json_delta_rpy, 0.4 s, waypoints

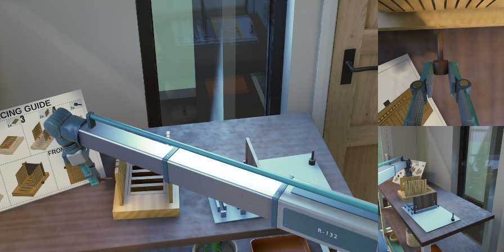R 779 -627 55, -32 3 -95, 8 100 0, 20. Base. Camera 591 770 1208, -7 -81 -58, -99 12 -4

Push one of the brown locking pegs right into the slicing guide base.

{"arm": {"position": {"x": -0.2, "y": 0.2, "z": -20.9}, "rotation": {"roll": -0.1, "pitch": -0.2, "yaw": 0.0}, "grip": 0.00}, "base": {"forward": -0.1, "left": 0.0, "turn_left": 0.0}}
